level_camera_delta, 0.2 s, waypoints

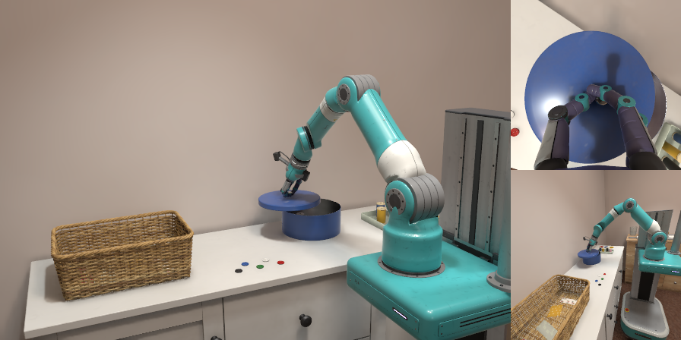R 88 446 1534, -27 86 43, 58 -21 79, 0, tips 0 -6 120, 10 -5 118, -10 20 123. Camera 593, -1 23 97, 100 3 0

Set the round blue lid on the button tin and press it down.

R508500503501503500500t500521488i500490493m500473488
